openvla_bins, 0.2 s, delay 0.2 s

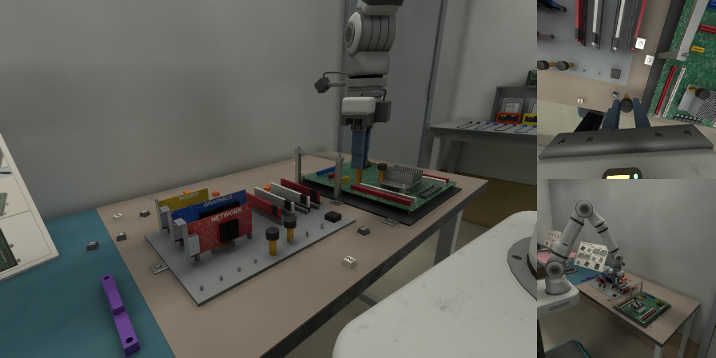R 179 -36 537, 2 95 30, 56 -26 79, 22. Base. Camera 268, -3 -95 -32

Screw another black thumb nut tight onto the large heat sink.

164 119 151 126 59 105 39 128 128 128
